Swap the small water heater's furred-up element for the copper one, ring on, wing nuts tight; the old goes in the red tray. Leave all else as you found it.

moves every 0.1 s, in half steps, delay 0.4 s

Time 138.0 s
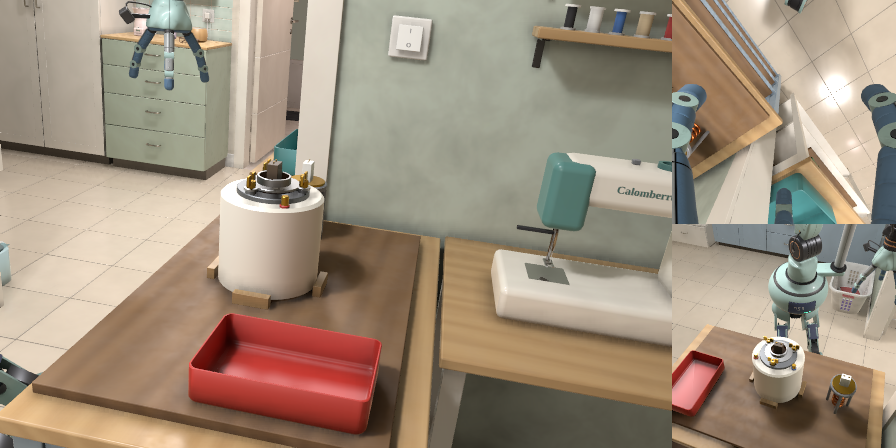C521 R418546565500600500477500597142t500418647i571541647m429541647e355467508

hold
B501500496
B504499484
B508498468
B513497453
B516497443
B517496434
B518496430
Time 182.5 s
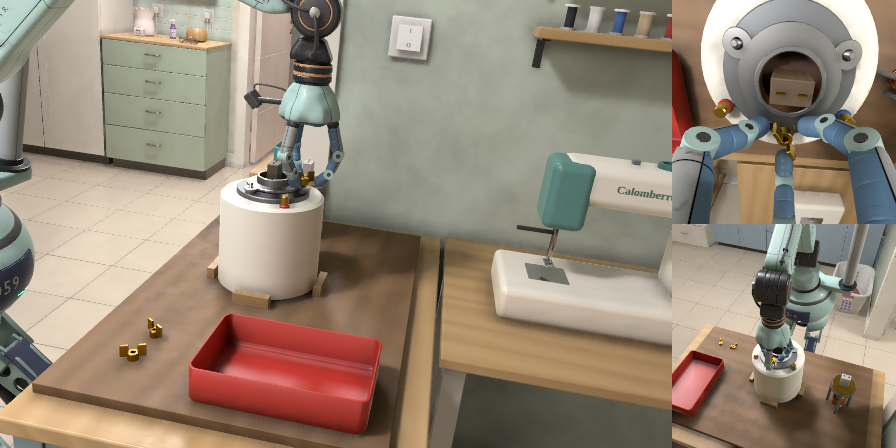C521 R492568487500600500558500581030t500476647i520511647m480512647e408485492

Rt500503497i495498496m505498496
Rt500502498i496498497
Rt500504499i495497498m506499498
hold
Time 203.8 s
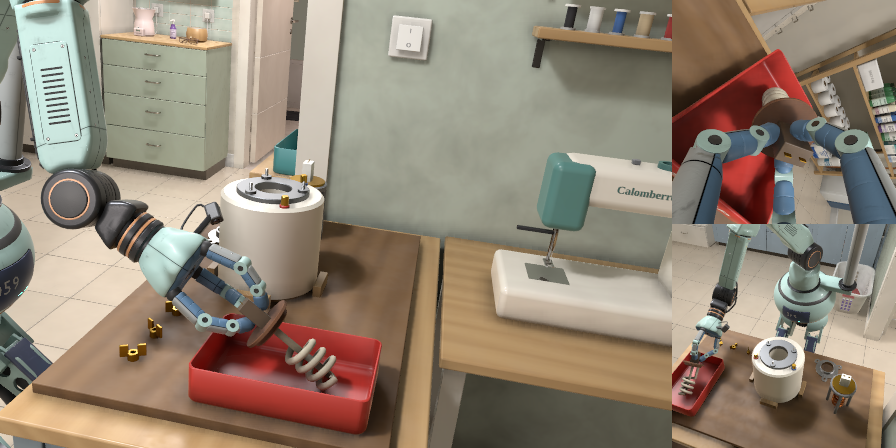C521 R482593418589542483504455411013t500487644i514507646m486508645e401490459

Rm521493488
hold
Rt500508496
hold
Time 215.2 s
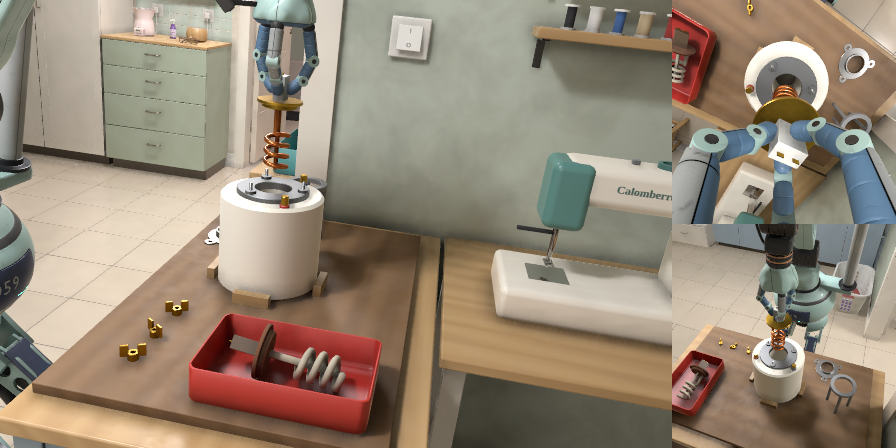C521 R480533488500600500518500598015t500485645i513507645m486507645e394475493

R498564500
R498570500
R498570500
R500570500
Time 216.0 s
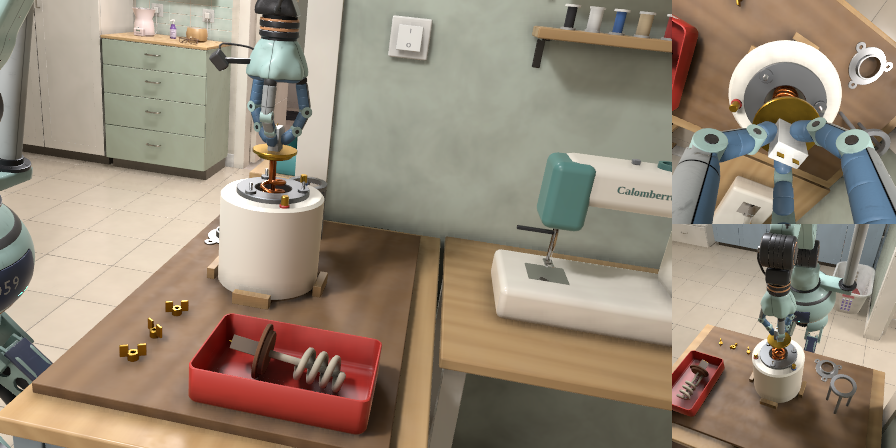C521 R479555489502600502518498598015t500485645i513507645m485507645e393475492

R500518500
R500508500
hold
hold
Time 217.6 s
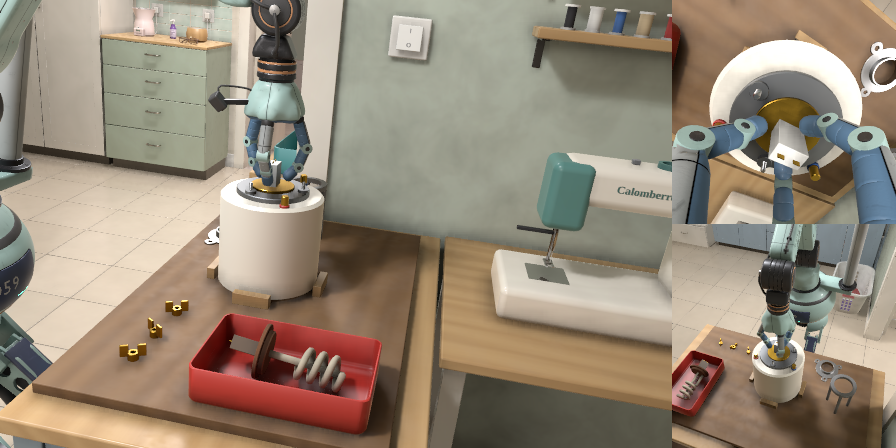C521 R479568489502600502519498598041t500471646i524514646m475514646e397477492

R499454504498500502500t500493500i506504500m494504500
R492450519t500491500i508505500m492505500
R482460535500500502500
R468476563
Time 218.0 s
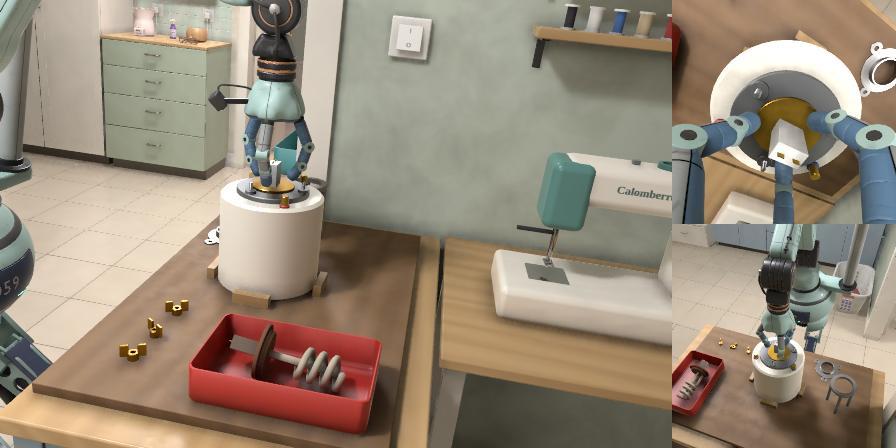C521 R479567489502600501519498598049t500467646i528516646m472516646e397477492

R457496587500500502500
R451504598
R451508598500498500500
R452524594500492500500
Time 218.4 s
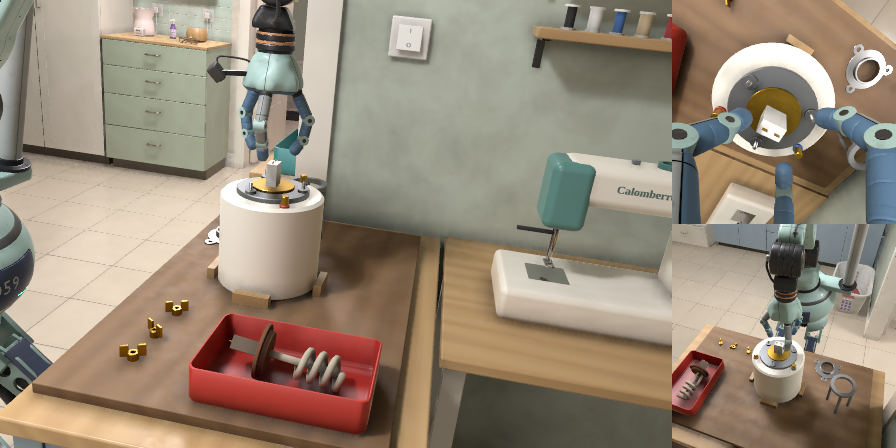C521 R476557494501600500519500598066t500459646i535520646m465520647e393474493

R455542589502484500500
R462570574502474502500
R472590553502466502500
R482602535502460500500
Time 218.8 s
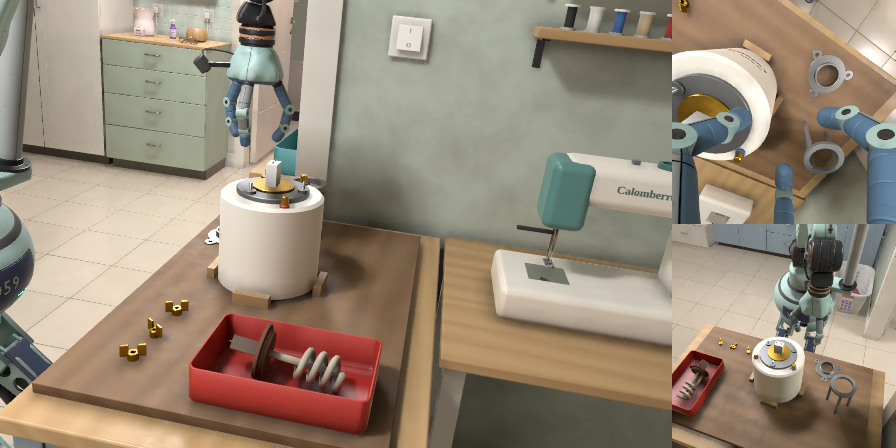C521 R466559515501600499517501598067t500458646i536521646m464521646e386471498

R487606522502458500500
R488606516502462500500
R491602512500468500500
R496582507500480498500
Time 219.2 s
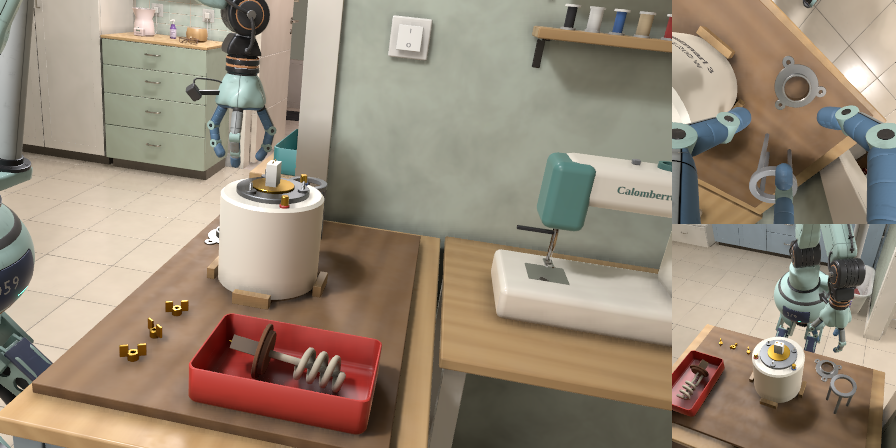C521 R459576530500600499496501600067t500458646i536521646m464521646e387472502

R497560504
R498530500500498500500
hold
hold
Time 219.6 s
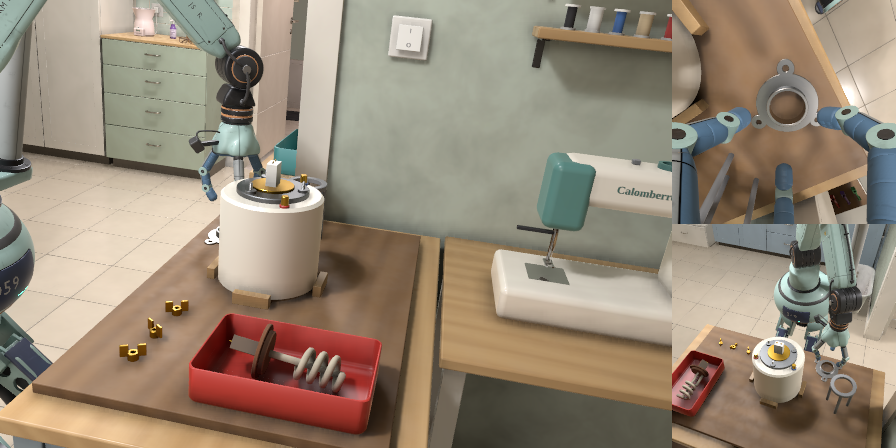C521 R457598533500600499470501595067t500458646i536521646m464521646e397477507

hold
R500518500
R498538502500498500500
R498540502
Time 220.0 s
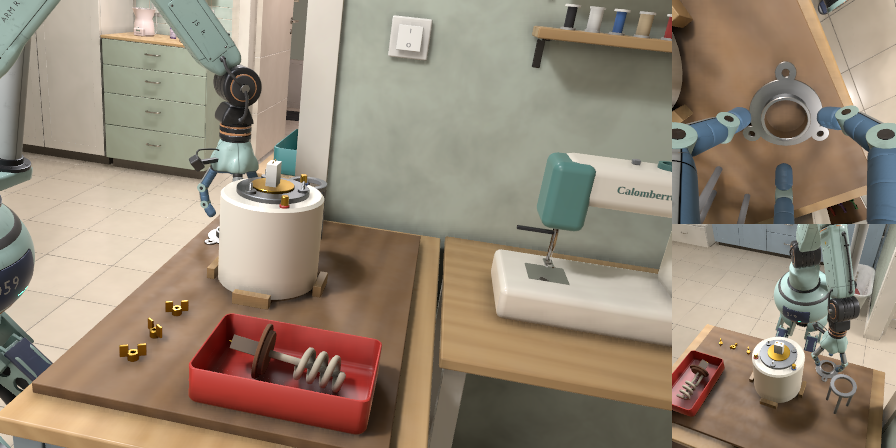C521 R457604533500600499468500595067t500458646i536521646m464521646e401481508

R498530502
R498516500
R500506500
hold
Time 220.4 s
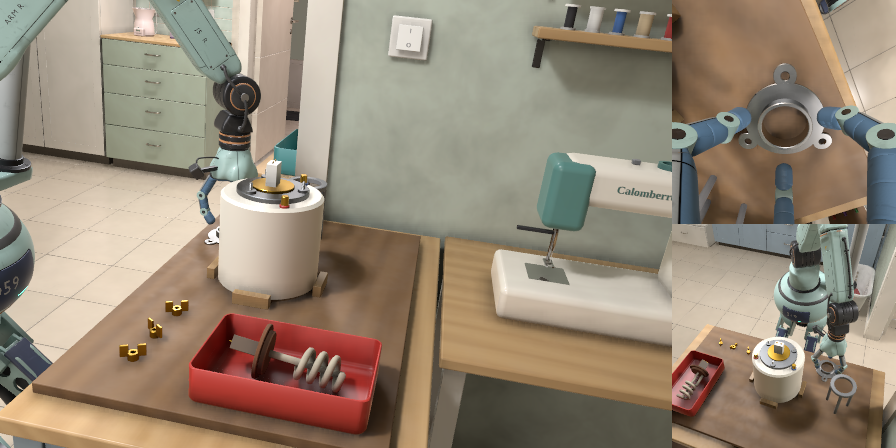C521 R457609534500600499467500594067t500458646i536521646m464521646e404482509

R500500500t500505500i495497500m505497500
Rt500511500i490494500m510494500
Rt500505500i496498500m501499500
Rt500500499i497498499m504498499
Rt500501499i496498498m506496498
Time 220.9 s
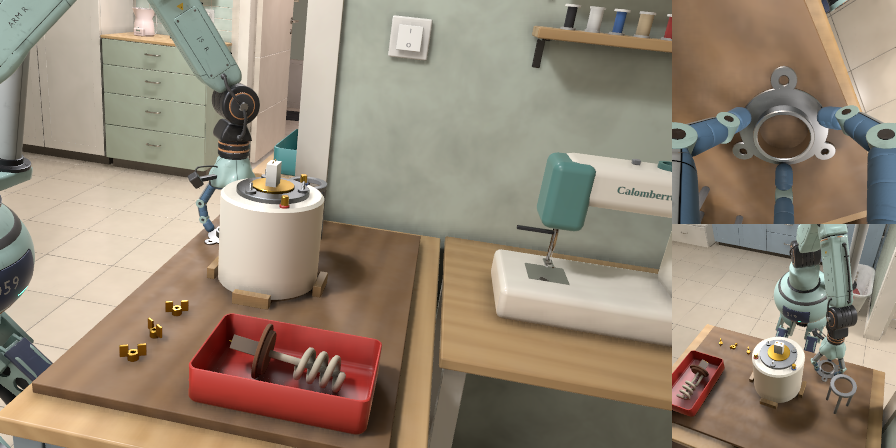C521 R457612534500600499467500594068t500458646i536521646m464521646e406484510

Rt500507498i491495497m511493497
Rt500509499i490494498m510494498
Ri491494498m509495498
Rt500509498i490492497m509495498
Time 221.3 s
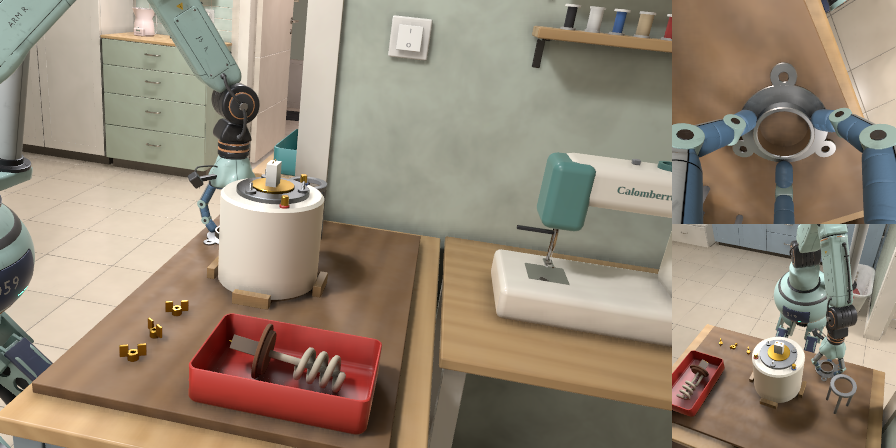C521 R457612534500600500467500594058t500464646i532518647m466520647e406484510

R500496500t500510497i488491496m510495497
R500478500t500511497m511494497
R500454500t500512497i486490495m511493496
R500426500t500513496i485490494m512492495
R500404500t500514496i484489494m513492495
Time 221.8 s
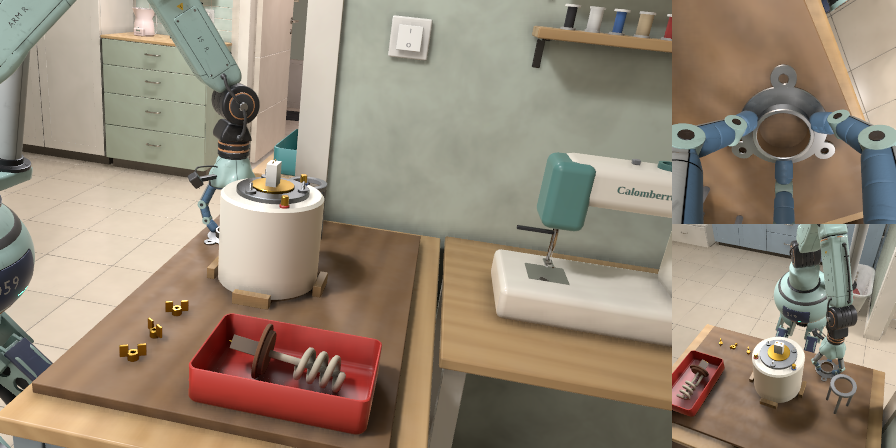C521 R457612534500600499467501594050t500465646i529518646m473516645e406484510

R500396500i483488493m515491494
R500394500
R502392498t500515495
R502392498
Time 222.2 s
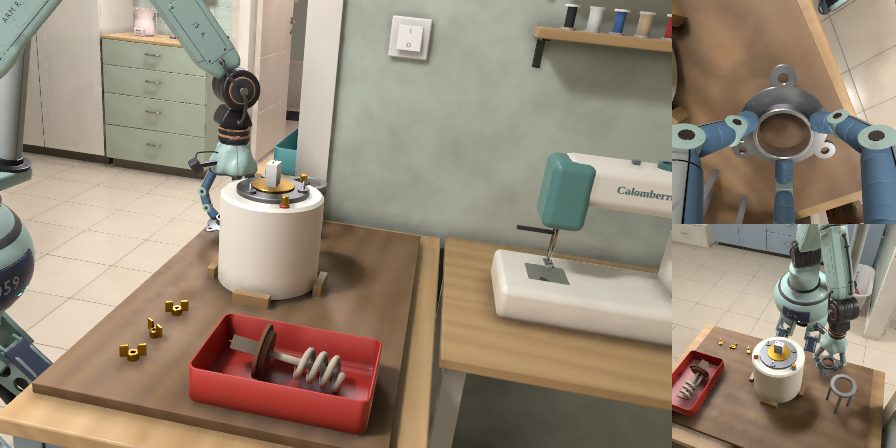C521 R457603534500600500467501594050t500466646i529517646m473515646e400480508

R506396491
R513402478
R526420454
R539448432
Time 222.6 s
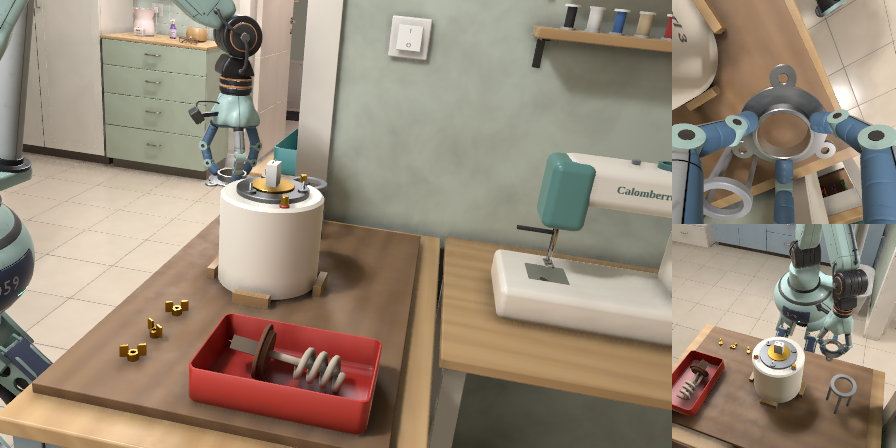C521 R456579533500600500467500594049t500466646i529517646m474515645e389472504

R548474418
R551490411
R552496407
R553498405
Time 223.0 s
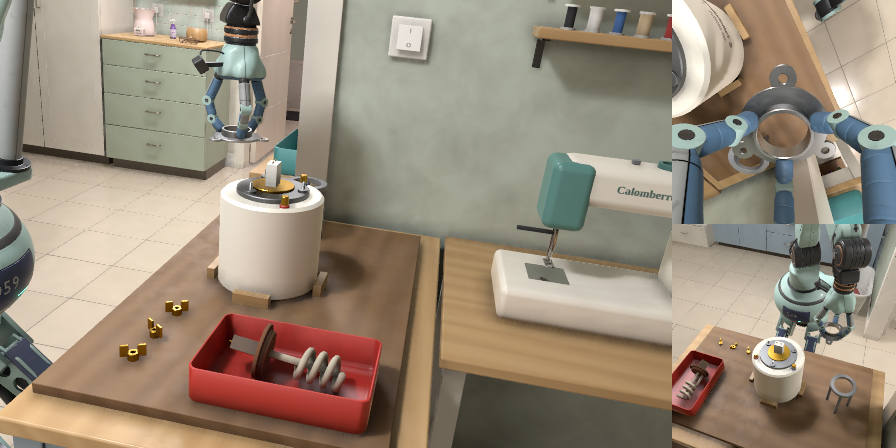C521 R459558528500600500467500594049t500466646i529517646m474515645e382469500

R550500408i483487493
R546504418
R533518441
R520532465
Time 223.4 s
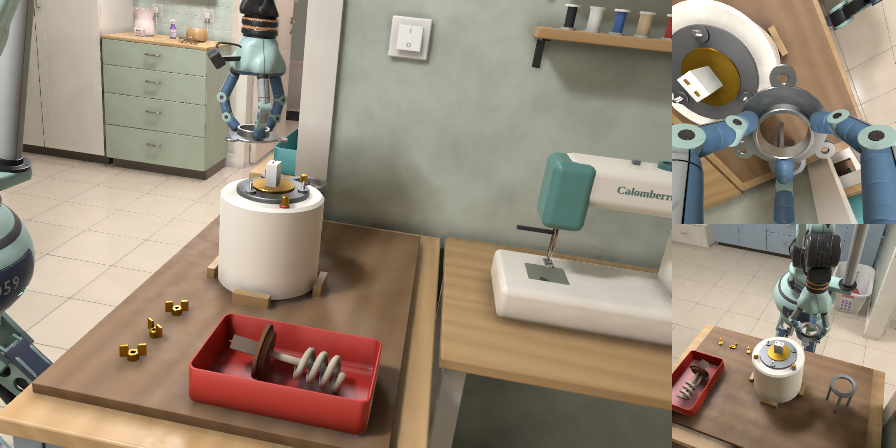C521 R469555509500600500467500594049t500466646i529517646m474515645e387471497

R509538486
R501538496
R498524500
hold
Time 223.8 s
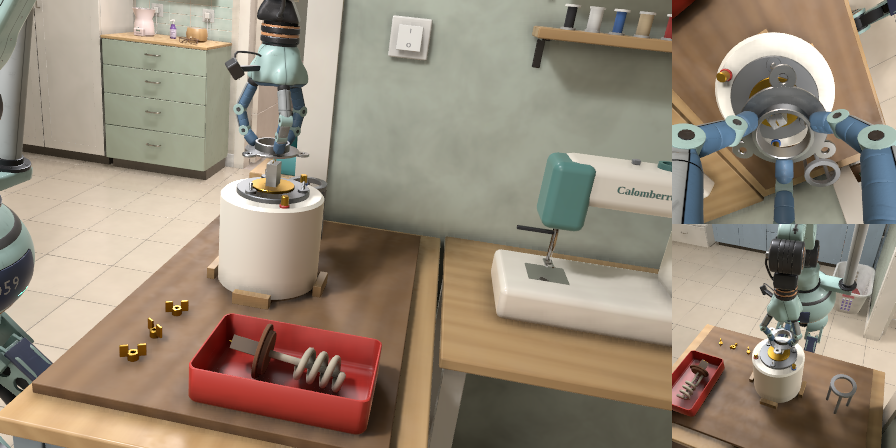C521 R479556491500600500467499594049t500466646i529517646m474515645e395475493

hold
hold
R502508502
R501518504
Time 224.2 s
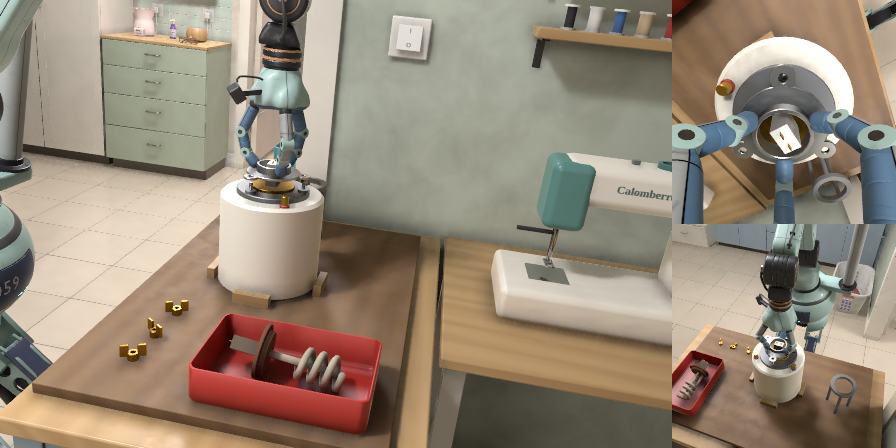C521 R480564489500600500467500594049t500466646i529517646m474515645e397477493

R501522504
R500520500
R500512500i484486493
hold
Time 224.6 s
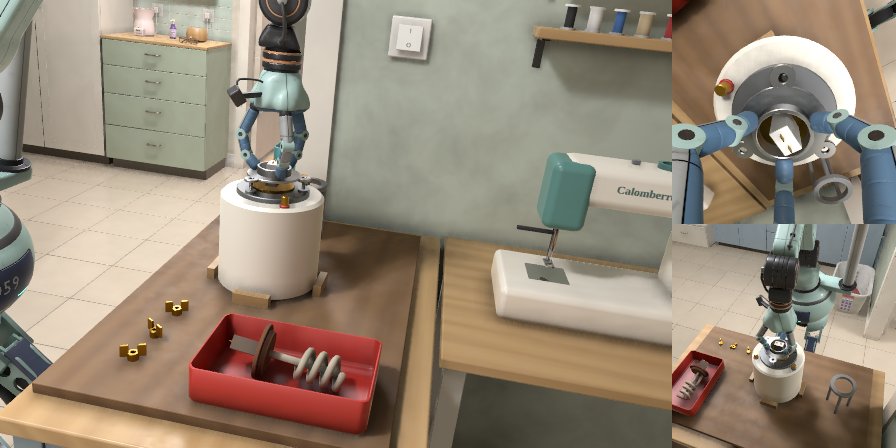C521 R480565490500600500467500594049t500466646i529517646m474515645e397477493

hold
hold
Rt500508498i491493497m507495497
Rt500501500i499500500m500500501
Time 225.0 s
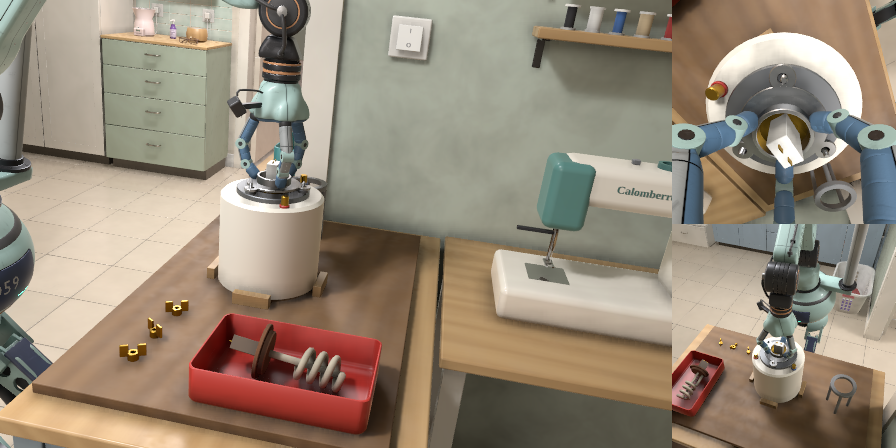C521 R480568490500600500467500594049t500466646i529517646m474515645e398478493

Rt500498500i502501500m498501500
Rt500496500i504502500m497502500
Rt500494500i505503500m493504500
Rt500494500i505503500m492504500
Rt500498500
hold
R500488500i502502501m499501501
R500468500
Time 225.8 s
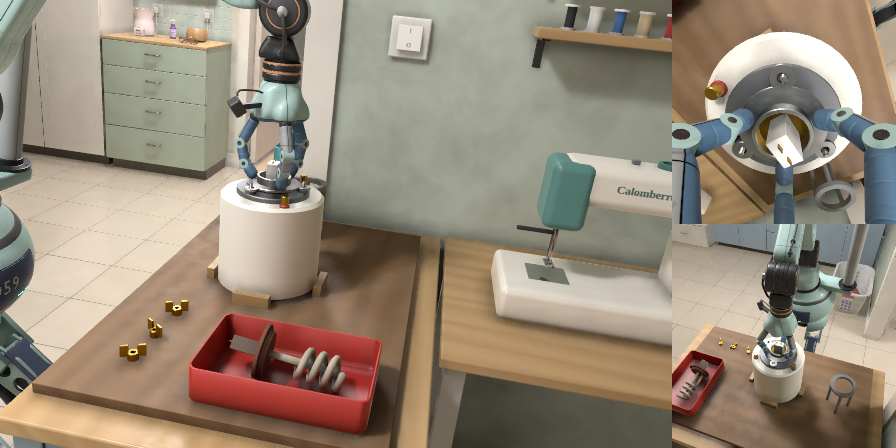C521 R480568490500600500467500594060t500460646i533519646m469518646e398478493

R495454493500502500500i500500501
R488452481500506500500i499499500
R476464460500510500500t500511500i490494500m510494500
R462484437500516500500i489494500
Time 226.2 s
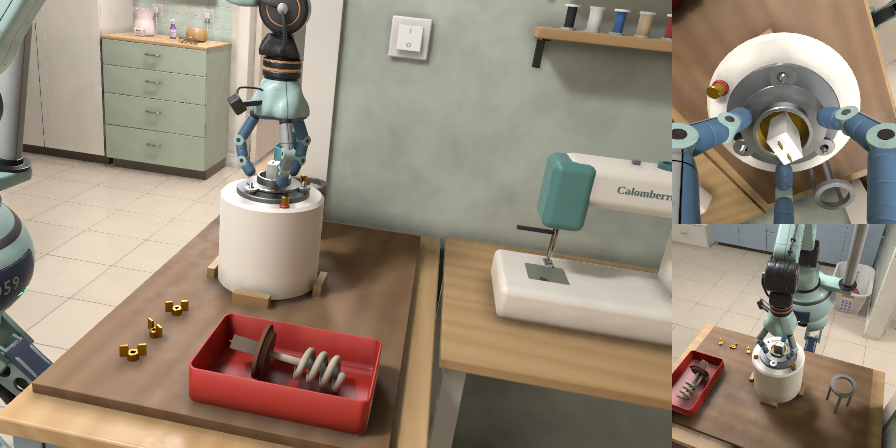C521 R480567490500600500467500594067t500459646i536521646m464521646e398478493

R450496418500522500500t500512500i489494500m511494500
R445498413500524500500t500507500i492495499m507496499
R443504410500526500500t500508498i489493496m511493496
R443516410500530502500t500504500i496497500m504497500
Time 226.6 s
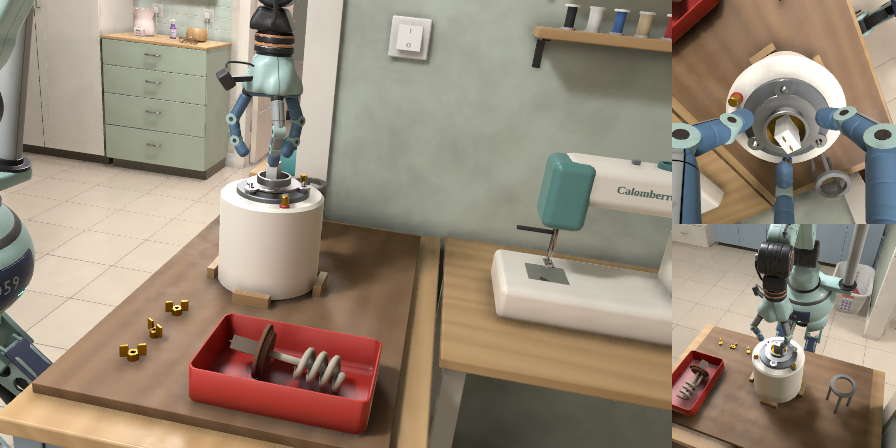C521 R476558484500600500472500596057t500464646i533519647m468519647e393475492

R446532415498536502500t500509497i489493496m511493496
R453550423498544502500t500519491i477487487m522487487
R460566437500550500500t500503499i495497498m505498498
R466580446500554500500t500494503i508505504m492505504
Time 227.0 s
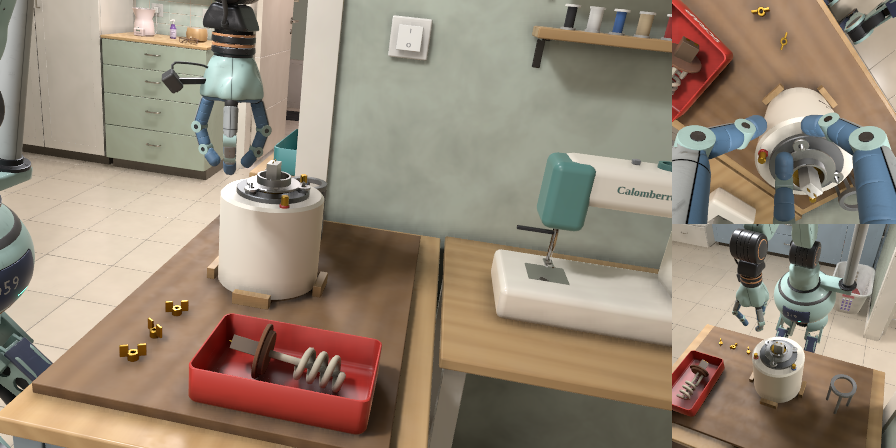C521 R464559465501600501491499600032t500475646i521512645m480512645e385471488

R469590453498556500500t500488506
R472594457498556500500
R475596464498552500500
R480592469500546500500
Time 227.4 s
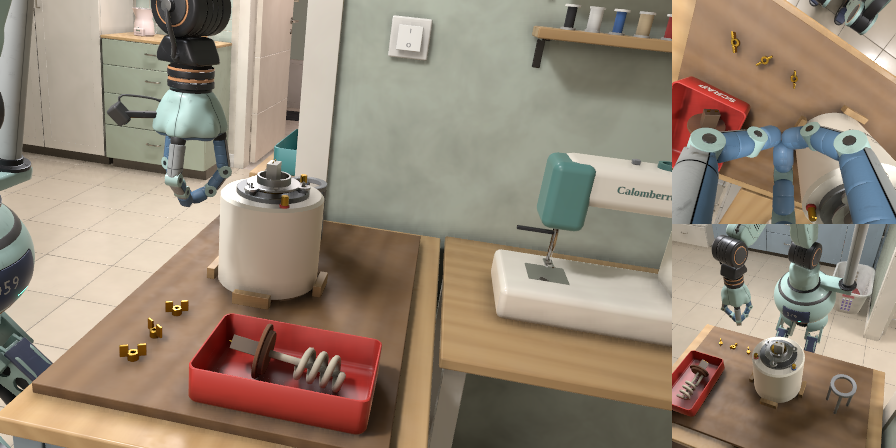C521 R453571450501600501526499597005t500486642i508504640m492504640e383471485

R486582479500534500500
R492562488498516500500
R496538497
R500516500
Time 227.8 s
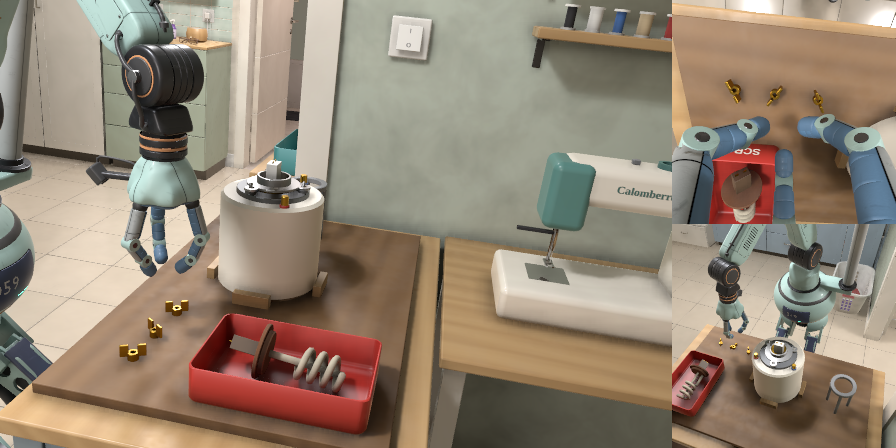C521 R448592441500600500562500578030t500477646i520512646m480511646e389475478

R502504500500500500500
hold
hold
R498520502500502500500
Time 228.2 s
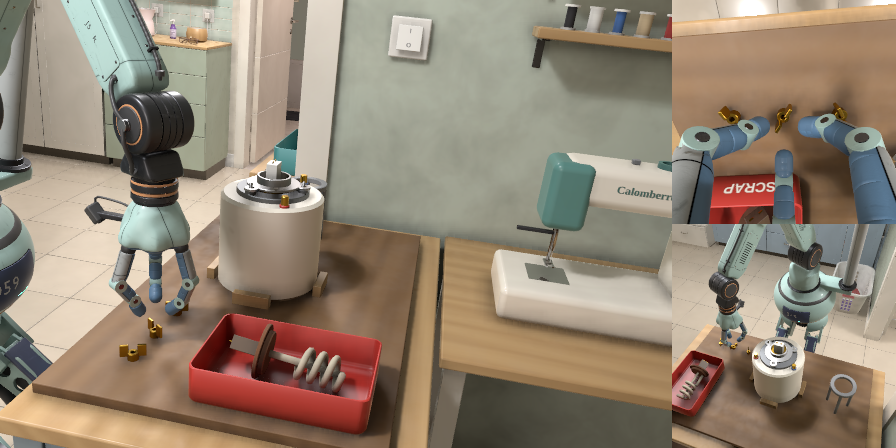C521 R446604438500600500571500571030t500477646i520512646m480512646e396480473

R496542501500504500500
R498546500500504500500
R500536500
R498522500500502500500
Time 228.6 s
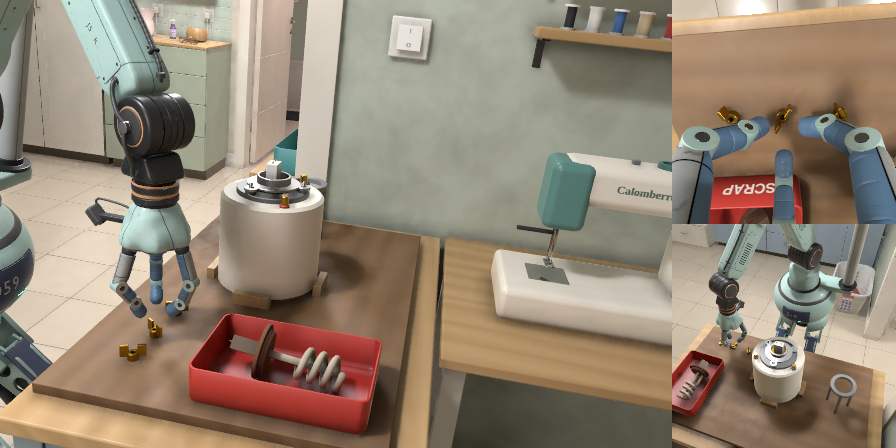C521 R446604438500600500571500571030t500477646i520512646m480512646e396480473

hold
hold
Rt500505500i496497500m504498500
Rt500511500i490494500m509495500
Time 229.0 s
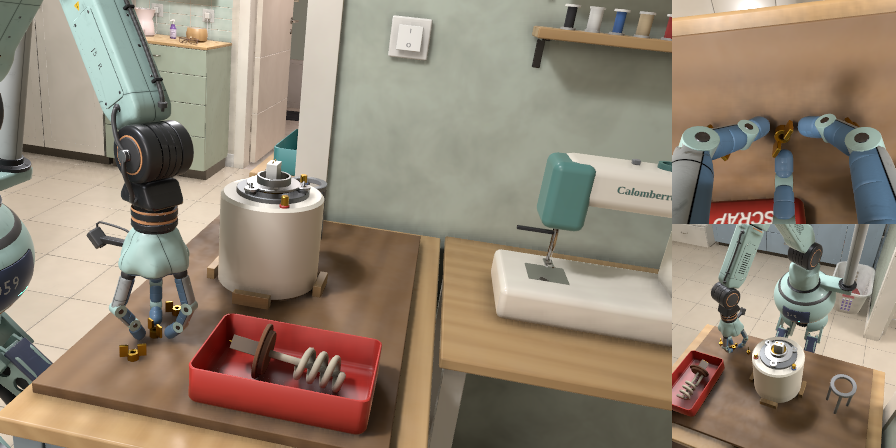C521 R446613438500600500573500569030t500477646i520512646m480512646e400484470

Rt500511500m510494500
Rt500501499i498499499m501499499
Rt500503498i495497497m505497497
Rt500506497i493496496m507495496
Rt500506498m507496497
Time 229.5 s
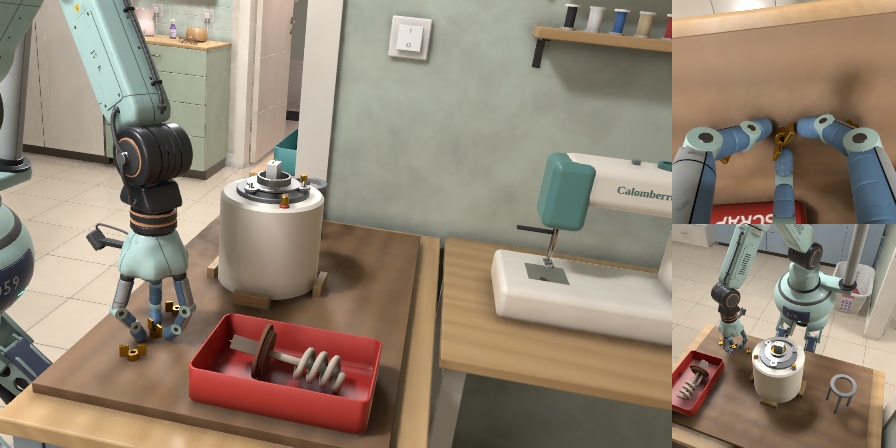C521 R446613438500600500573500568024t500481646i518510647m483510646e401484470

hold
Rt500506498i496497498m505495497
hold
hold
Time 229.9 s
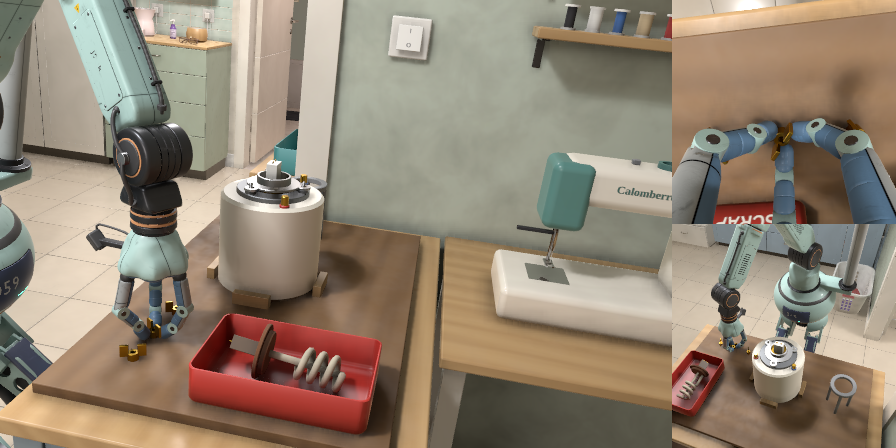C521 R446613438500600500573500568012t500485646i512507645m488508645e401484470

R502476500
R504448501500502500500
R517422506500512500500
R532406511500524500500
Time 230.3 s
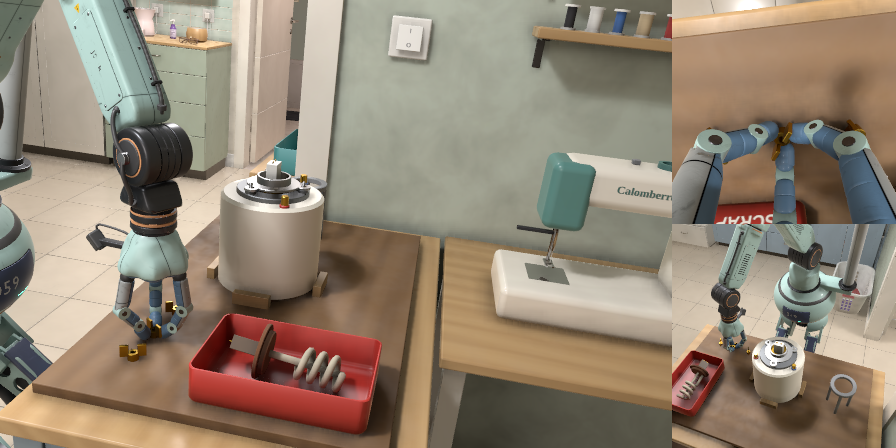C521 R446613438500600500573500568011t500486646i511507645m489508645e401484470

R548404516500536500500
R559404521500546500500
R563410521500548500500
R565408522500548500500
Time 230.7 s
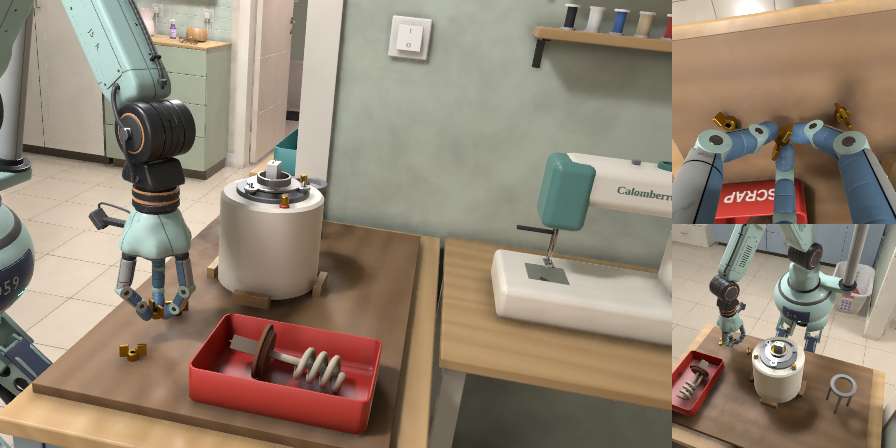C521 R447603439500600500576500565011t500486646i510507645m489508645e396480473

R562410525500550500500t500506497i497497498m505494497
R558412535500558498500
R547424557502572498500
R535436579502586498500
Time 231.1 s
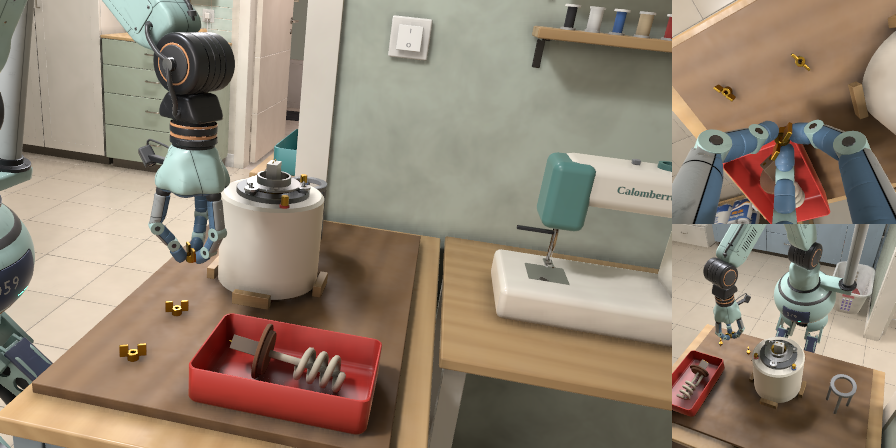C521 R459582443500600499592500539011t500486646i510507645m489508645e393477478

R514460597500594500500
R496484605500594500500
R488500598500584498500
R487510583500570498500
